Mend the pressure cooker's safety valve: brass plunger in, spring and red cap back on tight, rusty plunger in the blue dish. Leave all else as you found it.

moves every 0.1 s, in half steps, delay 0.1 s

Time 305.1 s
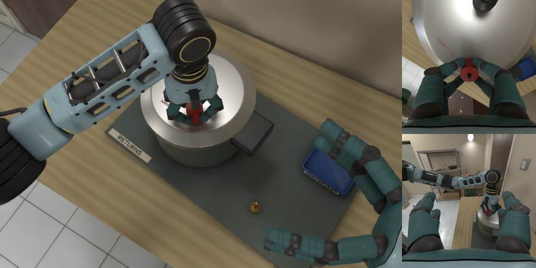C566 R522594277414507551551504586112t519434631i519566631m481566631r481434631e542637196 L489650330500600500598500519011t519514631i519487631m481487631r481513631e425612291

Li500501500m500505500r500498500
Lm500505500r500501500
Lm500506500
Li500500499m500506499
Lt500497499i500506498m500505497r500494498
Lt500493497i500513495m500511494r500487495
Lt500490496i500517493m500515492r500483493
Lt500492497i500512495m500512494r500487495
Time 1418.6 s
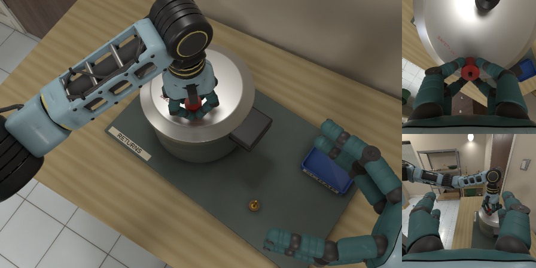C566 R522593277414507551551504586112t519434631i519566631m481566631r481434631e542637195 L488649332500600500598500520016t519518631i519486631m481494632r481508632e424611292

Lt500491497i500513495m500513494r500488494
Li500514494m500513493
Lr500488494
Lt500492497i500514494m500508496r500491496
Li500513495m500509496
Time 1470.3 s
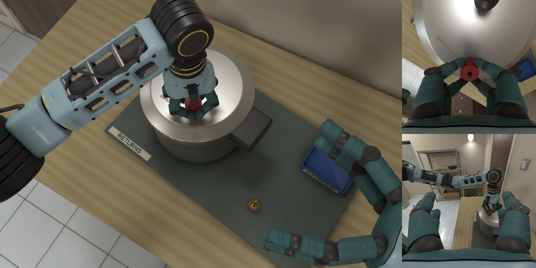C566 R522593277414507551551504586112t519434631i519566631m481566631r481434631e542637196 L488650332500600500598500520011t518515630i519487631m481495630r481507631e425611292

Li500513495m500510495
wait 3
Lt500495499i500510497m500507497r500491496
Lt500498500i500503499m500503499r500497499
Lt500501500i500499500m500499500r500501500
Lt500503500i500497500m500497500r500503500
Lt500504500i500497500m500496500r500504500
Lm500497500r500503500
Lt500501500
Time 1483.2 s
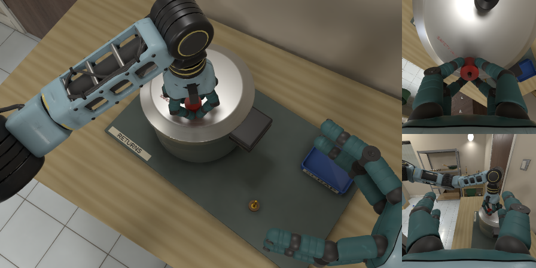C566 R522593277414507551551504586112t519434631i519566631m481566631r481434631e542637195 L488650332500600500598500520015t518516631i519486631m481494631r481508631e425611292

Lt500491498i500515495m500512494r500488494
Lt500492497m500512493
Lt500492497i500514495m500512494r500488494
Lt500491497i500515494
Lt500492497i500514494m500507497r500492496
hold
Lm500509496r500491496
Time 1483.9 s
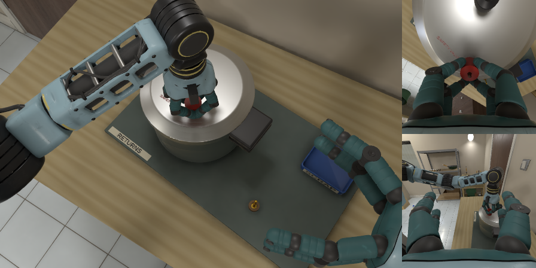C566 R522593277414507551551504586112t519434631i519566631m481566631r481434631e542637195 L488650332500600500598500520014t519516630i519486631m481497630r481505630e425611291

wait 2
Li500515493m500510494r500489494
Lt500496498i500508497m500505497r500495497
Lt499500500i500499500m500501500r500500499
Lt500502500i500498500m500498500r500502500
Lt500504500i500496500m500496500r500504500
Lt500504500i500496500m500495500r500504500
Lr500505500
Lt500499500m500496500
Lt500497500
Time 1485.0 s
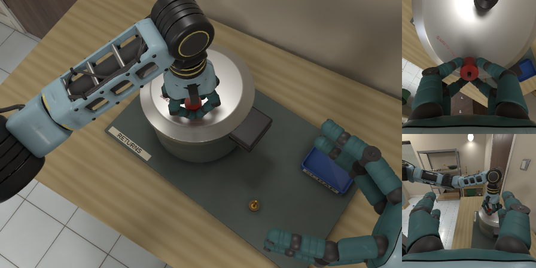C566 R522593277414507551551504586112t519434631i519566631m481566631r481434631e542637195 L488650332500600500598500520021t519520631i519482631m481493630r481509630e425611292

Lt500497500
Lr500500501
Li500501500
Lm500500501r500499500
Lt500496501i500506500m500501502r500497501
hold
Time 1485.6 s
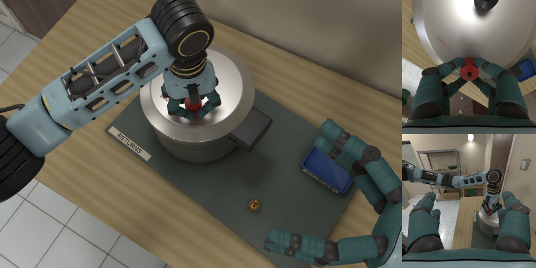C566 R522593277414507551551504586112t519434631i519566631m481566631r481434631e542637195 L488650332500600500598500520017t519516631i519483631m481491630r481510630e425611292

Lt500501500i500506500m500503501r500497501
Li500501499m500504500r500495500
Lt500494498i500506498m500505498r500495498
Lt500489497i500512495m500509495r500490495
Lt500488497i500514495m500511494r500489494
Lm500511494r500489494
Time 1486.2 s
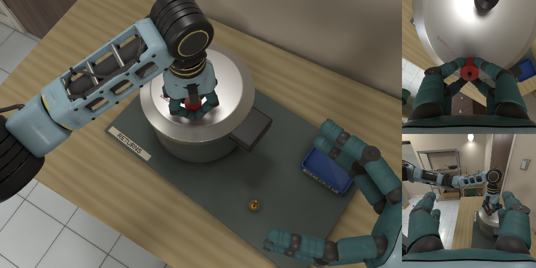C566 R522594277414507551551504586112t519434631i519566631m481566631r481434631e542637195 L488650332500600500598500520011t519514631i519486631m481494631r481507631e425611292

Lt499492497i500514494
Lt499491496m500508496r500493496
Li500515494
hold
Li500515493
Li500516493m500508496r500492496
Lt499490496
Li500516493m500509496
Lt500492497i500513495m500507497r500494497
Lt500497499i500504498m500502499r500498499
Lt500501500i500499500m500499500r500501500
Lt500503500i500497500m500497500r500503500
Lt500505500i500495500m500495500r500505500
Lt499505500i500495500m500487501r500512501
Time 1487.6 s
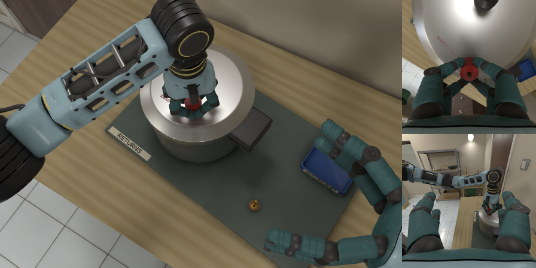C566 R522593277414507551551504586112t519434631i519566631m481566631r481434631e542637195 L488650332500600500598500520015t519516631i519484631m481495629r481506629e425611291

Lt499505500m500484501r500514501
Lt499500500i500500499m500486501r500512501
Lt500498500i500501500m500495501r500504501
Lm500500501
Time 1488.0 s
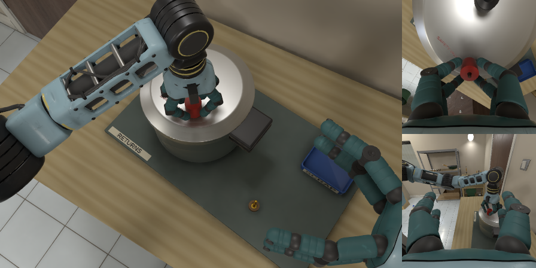C566 R522593277414507551551504586112t519434631i519566631m481566631r481434631e542637195 L488650332500600500598500520023t518520631i519481631m481480631r481519630e425611292

Li500501500m500502500r500498500
Lm500502500
Lt500495500i500505500m500505500r500495500
Lm500505500
Lt500495500i500505500m500505500r500496500
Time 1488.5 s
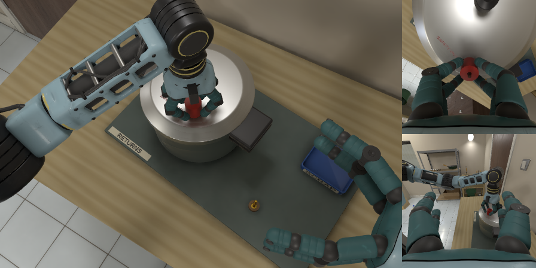C566 R522593277414507551551504586112t519434631i519566631m481566631r481434631e542637195 L488650332500600500598500520015t519515631i519484631m481484631r481515631e425611292

Lt500501500i500505500m500505500r500495500
Li500500499m500505500
Li500500499m500505500r500496500
Lm500505500r500495500
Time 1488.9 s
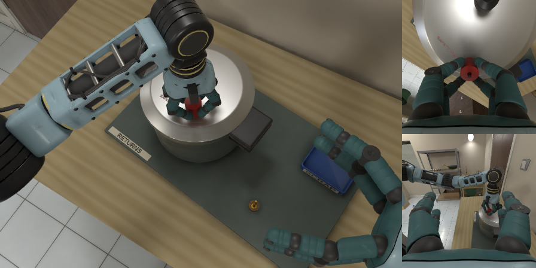C566 R522593277414507551551504586112t519434631i519566631m481566631r481434631e542637195 L488650332500600500598500520015t519517631i519485631m481490631r481512631e425611292

Lm500505500r500495500
Lm500505500r500495500
Lt500499499m500502499r500498499
Lt500494498i500508497m500507496r500493496
Lt500490496i500514494m500513492r500487493
Lt500488495i500518492m500517490r500483491
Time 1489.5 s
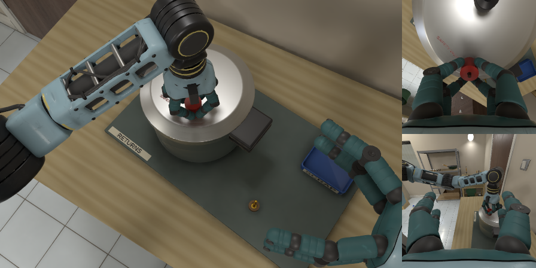C566 R522593277414507551551504586112t519434631i519566631m481566631r481434631e542637195 L488650332500600500598500520013t519515631i519486630m481494631r481507631e425611291

Lt500493498i500511496m500511495r500489495
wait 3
Lt499495498i500508497m500506497r500494497
Lt500498499i500503499m500502499r500498499
Lt500501500i500499500m500499500r500501500
Lt500503500i500497500m500497500r500503500
Lt500504500i500496500m500496500r500504500
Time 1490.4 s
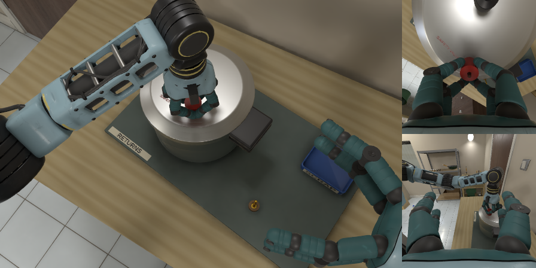C566 R522593277414507551551504586112t519434631i519566631m481566631r481434631e542637195 L488650332500600500598500520015t519516631i519485631m481496629r481505630e425611291

hold
Lm500497500r500503500
Lt500498500i500501500m500498500r500502500
Li500502500m500498500r500502500
Lm500498500
hold
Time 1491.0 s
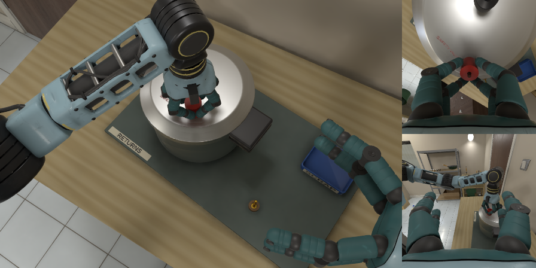C566 R522593277414507551551504586112t519434631i519566631m481566631r481434631e542637195 L488650332500600500598500520016t519516631i519484631m481492629r481510630e425611292

hold
Lt499496501i500504501m500500502r500499502
hold
Lt499500500i500501500m500501502r500498501
Lt500501499i500499499m500503500r500496500
Lt500498499i500502499m500502500r500497500
Lt500492498i500509497m500505497r500494497
Lt500489497i500514496m500510495r500490495
Li500514495m500512494r500488494
Lm500511495
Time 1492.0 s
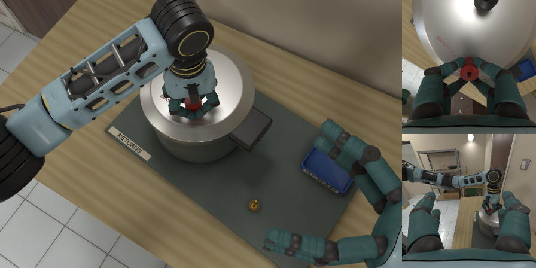C566 R522594277414507551551504586112t519434631i519566631m481566631r481434631e542637195 L488650332500600500598500520011t519514631i519486631m481494630r481507630e425611292

Lm500510495r500490495
Lt500491497i500514495m500506497r500493497
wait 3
Lt499493497i500511496m500504498r500495498
Lt500498499i500504498m500501499r500498499
Lt500501500i500499500m500499500r500501500
Lt500503500i500497500m500497500r500503500
Lt500505500i500495500m500495500r500505500
Lt500505500i500494500m500487501r500512501
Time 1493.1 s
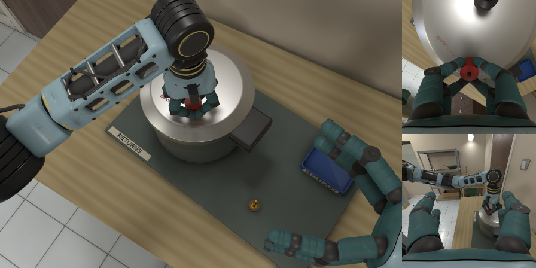C566 R522593277414507551551504586112t519434631i519566631m481566631r481434631e542637195 L488650332500600500598500520016t519516631i519484631m481495629r481506630e425611292

Lt499504500m500485502r500514501
Lt499499500i500500499m500487502r500513501
Li500502500m500496501r500504501
hold
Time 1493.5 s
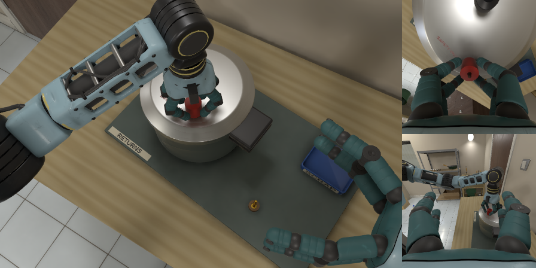C566 R522593277414507551551504586112t519434631i519566631m481566631r481434631e542637195 L488650332500600500598500520023t519519631i519480631m481481631r481520631e425611292

Lm500502500r500498500
hold
Lt500495500i500506500m500505500r500494500
Lm500505500
Lt500497500i500506500m500505500r500495500
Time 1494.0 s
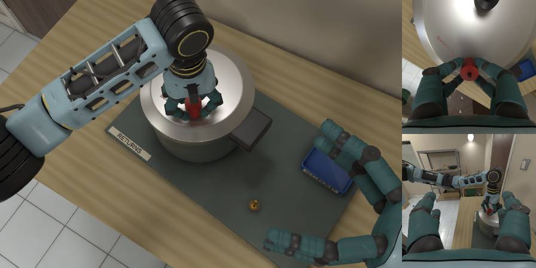C566 R522593277414507551551504586112t519434631i519566631m481566631r481434631e542637195 L488650332500600500598500520014t518516632i519485631m481485631r481515631e425611292

Lt500501500i500501500m500505500r500494500
Lm500505500r500494500
Lm500505500r500494500
Lm500505500r500494499
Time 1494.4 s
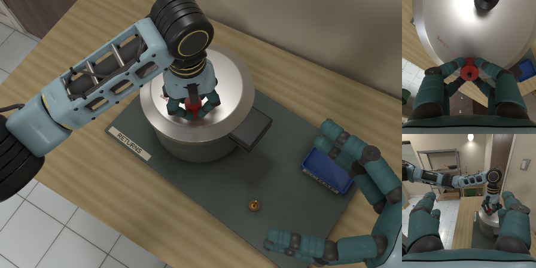C566 R522593277414507551551504586112t519434631i519566631m481566631r481434631e542637195 L488650332500600500598500520015t518517632i519485632m481490631r481510632e425611292

Lm500505499r500494499
Lt500496499i500506498r500495498
Lt500491497i500513495m500509496r500490495
Lt500487495i500519492m500515492r500484492
Lt500490496i500517493m500513493r500486493
Lt500493497i500514494m500510495r500489495
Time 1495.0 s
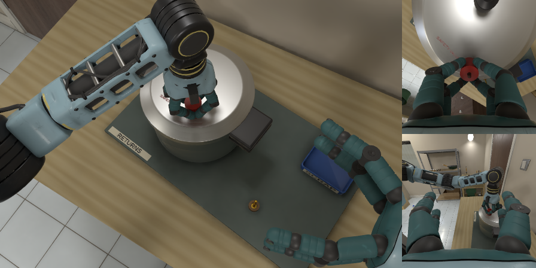C566 R522593277414507551551504586112t519434631i519566631m481566631r481434631e542637195 L488650332500600500598500520013t519515631i519486631m481493630r481507631e425611292

Lr500489494
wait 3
Lt500495498i500510496m500507496r500491496
Lt500498500i500503499m500502499r500497499
Lt500501500i500499500m500499500r500501500
Lt500503500i500497500m500497500r500503500
Lt500505500i500496500m500495500r500505500
Lm500496500
Lt500502500i500497500m500497500
Lt500498500i500499500
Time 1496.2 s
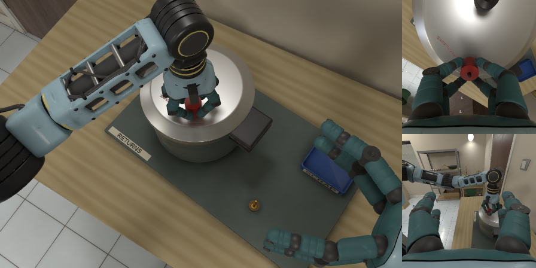C566 R522593277414507551551504586112t519434631i519566631m481566631r481434631e542637195 L488650332500600500598500520020t519518631i519482632m481489630r481512631e425611292

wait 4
Lt500495500i500506500m500503501r500495500
hold
Lt500497500i500506500m500504501r500495500
Lt500501500i500501499m500505500r500495500
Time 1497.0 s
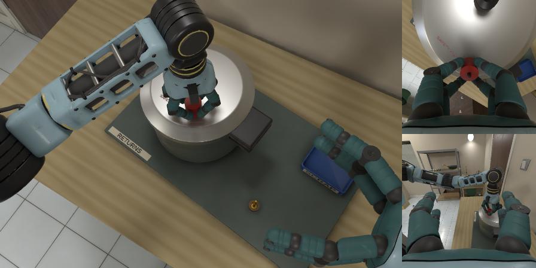C566 R522593277414507551551504586112t519434631i519566631m481566631r481434631e542637195 L488650332500600500598500520014t519515632i519485632m481490631r481509631e425611292

Lt499497499i500505498m500503499r500497499
Lt499492497i500512495m500508496r500491496
Lt500489496i500515494m500511494r500488494
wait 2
Li500514494m500511495r500489494
Lr500488494
hold
Lt499491496i500515494m500511494
Lt499490496m500512494r500488494
Li500516494
Li500516493m500509495
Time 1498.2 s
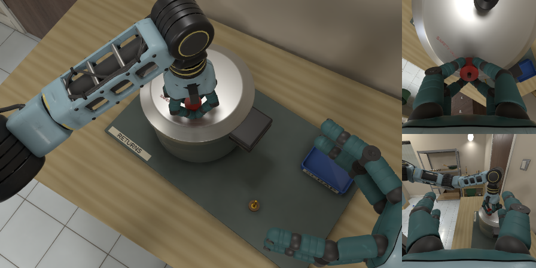C566 R522593277414507551551504586112t519434631i519566631m481566631r481434631e542637195 L488650332500600500598500520010t519513631i519487631m481497629r481504630e425611292

Lt500492497i500514494m500506497r500492496
Lt500496498i500507497m500503498r500496498
Lt499500500i500499500m500500501r500499500
Lt500502500i500498500m500498500r500502500
Lt500504500i500496500m500496500r500504500
Lt500505500i500495500m500489500r500511500
Lt499505500m500486501r500513501
Lt499503500i500499499m500486501r500513500
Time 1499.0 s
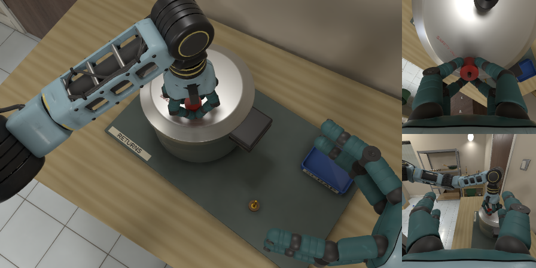C566 R522593277414507551551504586112t519434631i519566631m481566631r481434631e542637195 L488650332500600500598500520020t519518631i519482631m481490630r481511630e425611292

Lt500499500m500494501r500505500
Lt500498500i500501500m500499501r500501500
hold
hold
hold
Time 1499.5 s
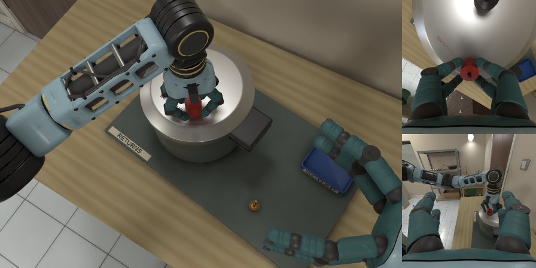C566 R522593277414507551551504586112t519434631i519566631m481566631r481434631e542637195 L488650332500600500598500520020t519518631i519482631m481482631r481518631e425611292

Lt500496500i500505500m500505500r500496500
hold
Lt500495500i500505500m500505500r500496500
Lt500501500i500505500m500505500r500496500
Li500501500m500505500r500496501
Lm500505500r500496501
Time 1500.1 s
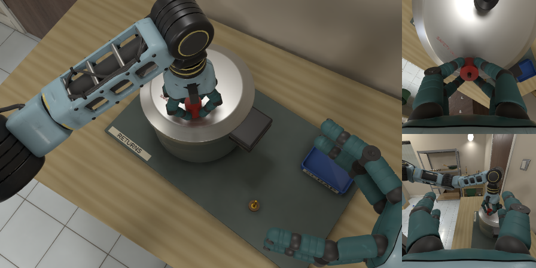C566 R522593277414507551551504586112t519434631i519566631m481566631r481434631e542637195 L488650332500600500598500520014t519516631i519486632m481488631r481513631e425611292

Li500500499m500505500r500496500
Lm500506500r500494500
Lr500494500
Lr500494500
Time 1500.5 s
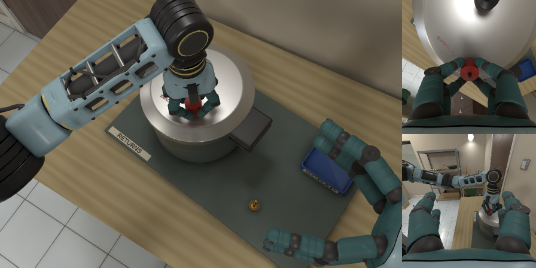C566 R522593277414507551551504586112t519434631i519566631m481566631r481434631e542637195 L488650332500600500598500520016t519517631i519485631m481493632r481509632e425611292

Lt500495498i500508497m500507496r500494496
Lt500491497i500514495m500514493r500488493
Lt500488496i500519492m500518490r500483490
Lt500493498i500513495m500512494r500489494
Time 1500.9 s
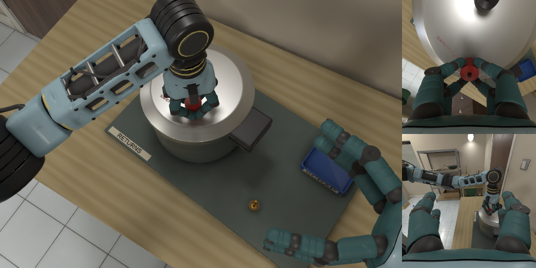C566 R522593277414507551551504586112t519434631i519566631m481566631r481434631e542637195 L488650332500600500598500520011t519514630i519487631m481498630r481504629e425611291

Li500514494m500507495r500493496
Li500512495m500508495r500492496
hold
Lt499493497i500514494m500509495r500490495
Lt499492497i500516493m500511494r500489494
Lt500494498i500512495m500508496r500492496
Lt500493497i500514494m500510495r500490495
Lt500492497i500515493m500511494r500489494
Lt500493497i500512495m500509495r500491495
Lt500498499i500504498m500503498r500497498
Lt500501500i500499500m500499500r500501500
Lt500503500i500497500m500497500r500503500
Lt500504500i500496500m500496500r500505500
Lr500504500
Lm500497500
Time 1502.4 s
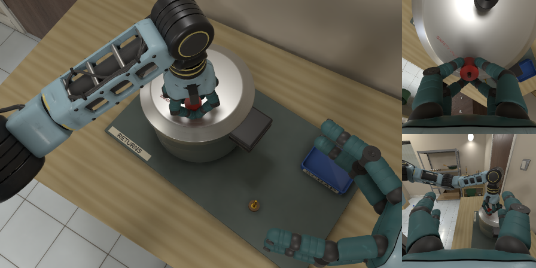C566 R522593277414507551551504586112t519434631i519566631m481566631r481434631e542637195 L488650332500600500598500520019t519518630i519483631m481495629r481508629e425611292

Lt500497500
Lt500497500i500501500m500498500r500501500
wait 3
Lt499497501i500504500m500500502r500500502
Lr500499502
Lt499502500i500505500m500501501
Lt500502500i500499500m500503501r500496501
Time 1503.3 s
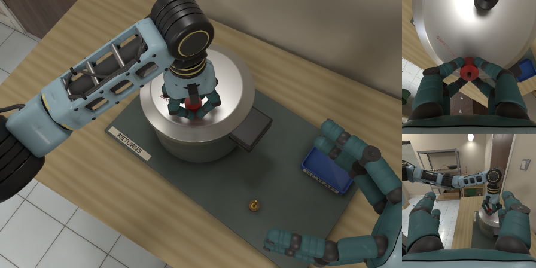C566 R522593277414507551551504586112t519434631i519566631m481566631r481434631e542637195 L488649332500600500598500520015t518517631i519485631m481493631r481509631e425611292

Lr500495500
Lt500495499i500505498m500503499r500496498
Lt500491497i500513495m500509495r500490494
Lt500490497i500514495m500511494r500488494
Li500514495m500511494r500488494
Lm500508496r500492496
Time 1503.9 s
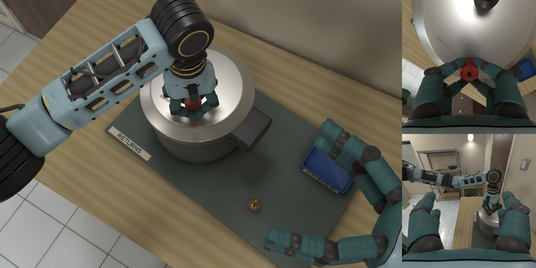C566 R522593277414507551551504586112t519434631i519566631m481566631r481434631e542637195 L488650332500600500598500520011t519514631i519487631m481497629r481504629e425611291

Lr500494497
Lm500508496r500492496
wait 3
Lt500494498i500510496m500506497r500494497
Lt500498499i500503499m500502499r500498499
Lt500501500i500499500m500499500r500501500
Lt500503500i500497500m500497500r500503500
Lt500505500i500496500m500495500r500505500
Lt500504500
Lt500502500i500497500
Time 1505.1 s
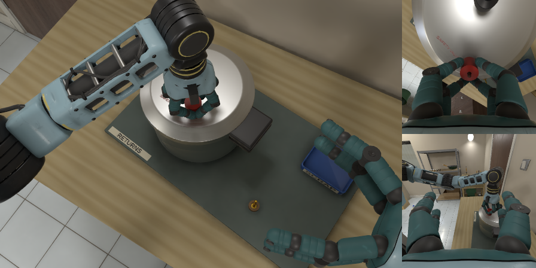C566 R522593277414507551551504586112t519434631i519566631m481566631r481434631e542637195 L488650332500600500598500520021t519519631i519482631m481494629r481508630e425611291

Lt500498500i500501500m500498500r500502500
Lt500497500i500501500m500498500r500502500
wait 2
Lr500500501
Lt499496500i500505500m500500502r500499501
Lm500501502r500498501
Lt499500500i500505500r500497501
Lt500501500i500499500m500504501r500496501
Lm500504500r500495500
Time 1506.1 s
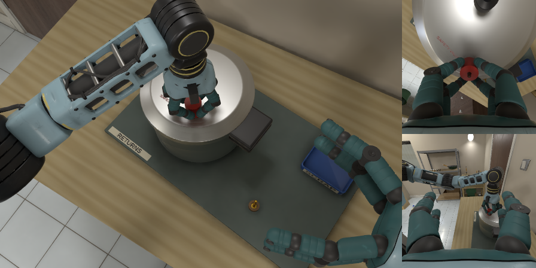C566 R522593277414507551551504586112t519434631i519566631m481566631r481434631e542637195 L488649332500600500598500520015t518516631i519485632m481492631r481509631e425611292

Lt500497500i500504499m500502499r500497499
Lt500493497i500512496m500508495r500492495
Lt500491496i500515494m500512493r500488493
hold
Lr500489495
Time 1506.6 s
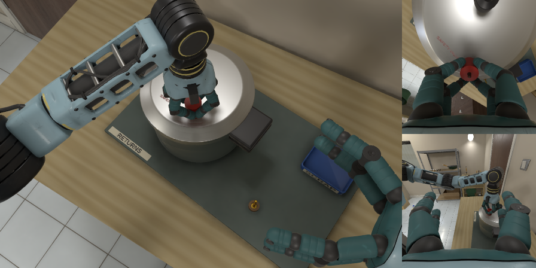C566 R522593277414507551551504586112t519434631i519566631m481566631r481434631e542637195 L488650332500600500598500520011t519514630i519487631m481497629r481505629e425611292

Lt500492498i500513495m500507497r500492497
Lr500493497
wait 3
Lt500494498i500511496m500505498r500495498
Lt500498499i500504499m500502499r500498499
Lt500501500i500499500m500499500r500501500
Lt500503500i500497500m500497500r500503500
Lt500505500i500495500m500495500r500505500
hold
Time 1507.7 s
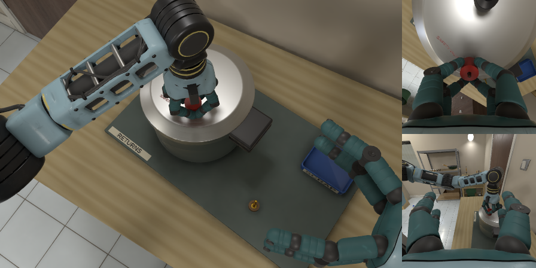C566 R522593277414507551551504586112t519434631i519566631m481566631r481434631e542637195 L488650332500600500598500520018t519517631i519484631m481495629r481507630e425611291

Lt500502500
Lt500498500i500501500m500497500r500502500
Lr500502500
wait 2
Lr500499500
Lt499496500i500506500m500501502r500498501
hold
Lt499495500i500506500m500502501r500497501
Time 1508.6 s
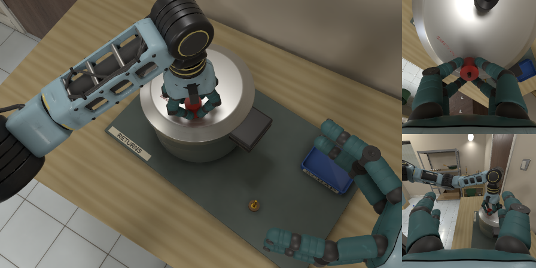C566 R522593277414507551551504586112t519434631i519566631m481566631r481434631e542637195 L488650332500600500598500520015t519516631i519485632m481491630r481510630e425611292

Lt500501500i500500499m500504500r500496500
Lm500505500r500495500
Lt500496499i500506498m500502499r500498499
Lt500492498i500512497m500506497r500494497
Lt500489496i500516494m500511494r500489494
hold
Li500515494r500489495
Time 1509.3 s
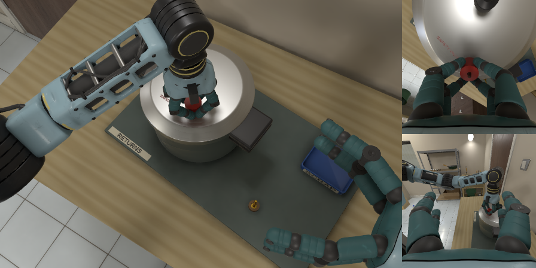C566 R522593277414507551551504586112t519434631i519566631m481566631r481434631e542637195 L488650332500600500598500520012t519514631i519487632m481494630r481507631e425611292

Lm500510495
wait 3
Lt500494498i500511496m500508496r500492496
Lt500498499i500504499m500503499r500497499
Lt500501500i500499500m500499500r500501500
Lt500503500i500497500m500497500r500503500
Lt500505500i500495500m500495500r500505500
Lt500505500i500495499m500488500r500510500
Lt499504500m500487500r500511500
Lt499499500i500499499m500492500r500507500
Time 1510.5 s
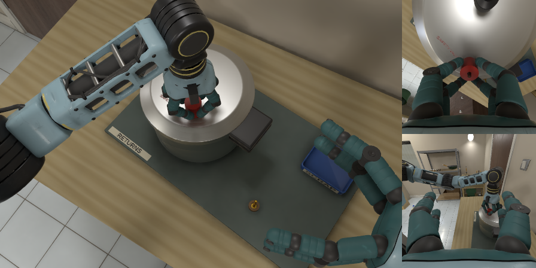C566 R522593277414507551551504586112t519434631i519566631m481566631r481434631e542637195 L488650332500600500598500520022t519520631i519482631m481486631r481514631e425611292

Li500501500m500498500r500502500
hold
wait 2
Lt500495500i500505500m500504500r500496500
hold
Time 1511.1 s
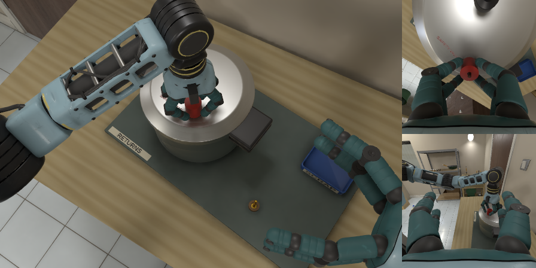C566 R522593277414507551551504586112t519434631i519566631m481566631r481434631e542637195 L488650332500600500598500520018t518517631i519483631m481483631r481517631e425611292

Lt500498500i500505500r500496500
Lt500501500i500501500m500504501r500496501
Lr500496501
Lm500504500r500496500
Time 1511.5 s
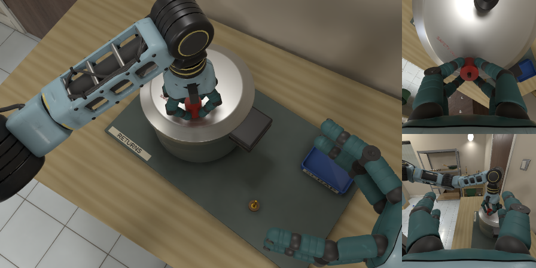C566 R522593277414507551551504586112t519434631i519566631m481566631r481434631e542637195 L488650332500600500598500520016t518517631i519485631m481487631r481513631e425611292

Lm500505500r500494500
Lm500505500r500494500
Lm500505500r500494500
Lt500499499i500502499r500497499
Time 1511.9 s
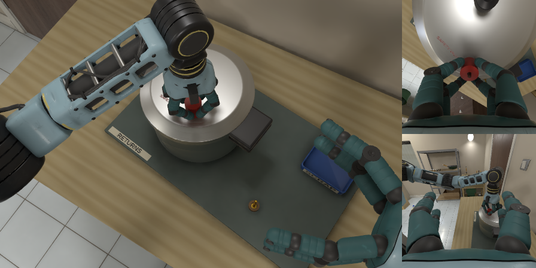C566 R522593277414507551551504586112t519434631i519566631m481566631r481434631e542637195 L488650332500600500598500520015t518517631i519485631m481492632r481508632e425611292

Lt500494498i500509497m500506497r500493496
Lt500490497i500515494m500512494r500487493
Lt500488496i500519492m500516491r500483491
Lt500493498i500513495m500510495r500489495
hold
Lr500489494
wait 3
Lt500495498i500509496m500507496r500491496
Lt500498499i500503499m500502499r500497499
Lt500501500i500499500m500499500r500501500
Lt500503500i500497500m500497500r500503500
Lt500505500i500496500m500496500r500505500
Lm500496500
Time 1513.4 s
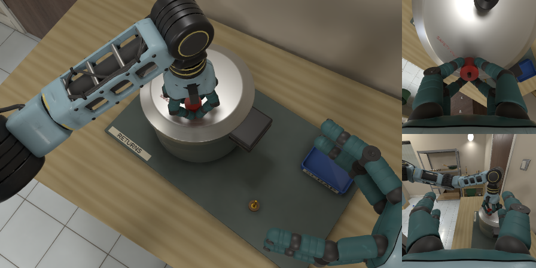C566 R522593277414507551551504586112t519434631i519566631m481566631r481434631e542637195 L488650332500600500598500520017t519518631i519484631m481492630r481509631e425611292

Lt500502500
Lt500498500i500500499
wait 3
Li500500501
Lt500496500i500503501m500504501r500495500
hold
Lt500496500i500505500m500504500
